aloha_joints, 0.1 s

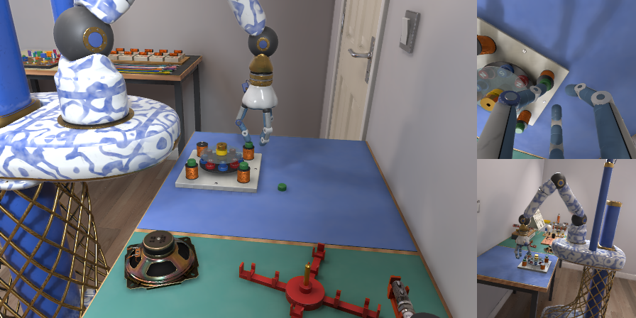R joints -49 40 -23 117 31 30 3, 406 203 78, -1 0 -100, 100 0 -1, 35, tips 0 -27 149, 21 12 147, -21 12 146. Torso joints 579. Base. Camera 457 -748 471, -10 90 -44, 99 11 1
[-0.861, 0.690, -0.400, 2.051, 0.541, 0.516, 0.060, 0.24, 0.000, -0.027, 0.149, 0.021, 0.012, 0.147, -0.021, 0.012, 0.146, 0.579, 0.000, 0.000, 0.000]

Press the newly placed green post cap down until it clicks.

[-0.808, 0.677, -0.400, 2.063, 0.532, 0.502, 0.015, 0.26, 0.000, -0.030, 0.150, 0.021, 0.012, 0.147, -0.021, 0.012, 0.146, 0.580, 0.000, 0.000, 0.000]
